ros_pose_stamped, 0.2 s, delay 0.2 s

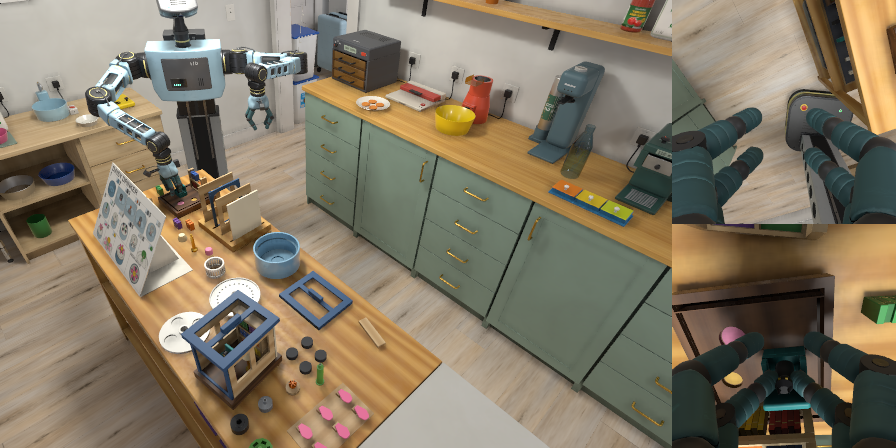R 523 -100 69, -1 7 -100, -89 -45 -2, 30, tips 19 -23 131, 19 23 131, -19 12 131, -19 -12 132. L 416 284 279, 0 0 -100, 9 -100 0, 33, tips 19 25 131, 19 -25 131, -19 -26 131, -19 26 131. Base. Camera 2093 180 1100, -75 20 -63, 23 97 4
right_pose: {position: {x: 0.5229, y: -0.1002, z: 0.0688}, orientation: {x: -0.851, y: 0.525, z: 0.023, w: 0.026}}
right_gripper: {position: 0.0298}
right_thumb: {thumb_x: 0.0186, thumb_y: -0.0229, thumb_z: 0.1307}
right_index: {index_x: 0.0186, index_y: 0.0231, index_z: 0.1309}
right_middle: {middle_x: -0.0186, middle_y: 0.0121, middle_z: 0.1312}
right_ring: {ring_x: -0.0186, ring_y: -0.0116, ring_z: 0.1318}
left_pose: {position: {x: 0.4158, y: 0.2840, z: 0.2788}, orientation: {x: 0.999, y: 0.045, z: 0.000, w: 0.002}}
left_gripper: {position: 0.0335}
left_thumb: {thumb_x: 0.0186, thumb_y: 0.0248, thumb_z: 0.1306}
left_index: {index_x: 0.0186, index_y: -0.0249, index_z: 0.1308}
left_middle: {middle_x: -0.0186, middle_y: -0.0256, middle_z: 0.1307}
left_ring: {ring_x: -0.0186, ring_y: 0.0256, ring_z: 0.1306}
base: {forward: 0.0000, left: 0.0000, turn_left: 0.000}

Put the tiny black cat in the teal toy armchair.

right_pose: {position: {x: 0.5223, y: -0.0980, z: 0.0697}, orientation: {x: -0.851, y: 0.525, z: -0.005, w: 0.007}}
right_gripper: {position: 0.0301}
right_thumb: {thumb_x: 0.0186, thumb_y: -0.0233, thumb_z: 0.1312}
right_index: {index_x: 0.0186, index_y: 0.0234, index_z: 0.1313}
right_middle: {middle_x: -0.0186, middle_y: 0.0021, middle_z: 0.1271}
right_ring: {ring_x: -0.0186, ring_y: -0.0013, ring_z: 0.1281}
left_pose: {position: {x: 0.4158, y: 0.2839, z: 0.2788}, orientation: {x: 0.999, y: 0.045, z: 0.000, w: 0.002}}
left_gripper: {position: 0.0336}
left_middle: {middle_x: -0.0186, middle_y: -0.0254, middle_z: 0.1307}
left_ring: {ring_x: -0.0186, ring_y: 0.0254, ring_z: 0.1306}
